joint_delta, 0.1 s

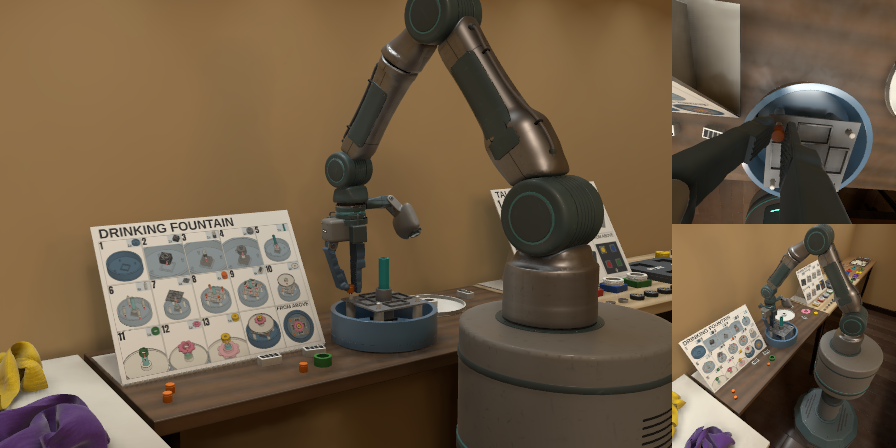R joints 0 29 116 -2 36 -158, 503 -6 108, -3 -2 -100, -34 -94 3, 14. Torso joints 180. Base. Camera -619 1073 470, 73 -67 -14, -68 -74 -1

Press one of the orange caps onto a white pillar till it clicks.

R500507498501496499486 B500500500
